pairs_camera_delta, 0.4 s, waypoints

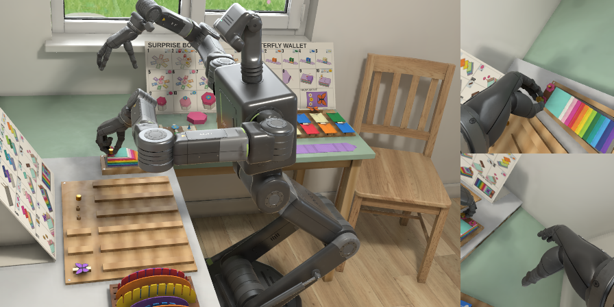R -389 -304 2053, -10 86 50, -94 8 -33, 96, tips 15 -12 123, 21 106 124, 4 106 125, -13 107 122, -28 104 102. L -386 -12 1918, -10 86 49, 97 20 -15, 8, tips 16 -36 124, 24 -60 125, 6 -58 125, -10 -40 65, -21 -39 58. Base. Camera 1060, 10 -86 -50

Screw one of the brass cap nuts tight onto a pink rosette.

R: position x=+0 y=+0 z=+1 rotation rx=+0.0 ry=+0.0 rz=+0.1 | L: position x=+0 y=+0 z=-1 rotation rx=-4.1 ry=+37.4 rz=+21.2 grip=-8 thumb thumb_x=-1 thumb_y=-10 thumb_z=-3 index index_x=-1 index_y=+6 index_z=-2 middle middle_x=+0 middle_y=+5 middle_z=-2 ring ring_x=+0 ring_y=+0 ring_z=-4 little little_x=+1 little_y=-1 little_z=-3 | base forward=+0 left=+0 turn_left=+0.0
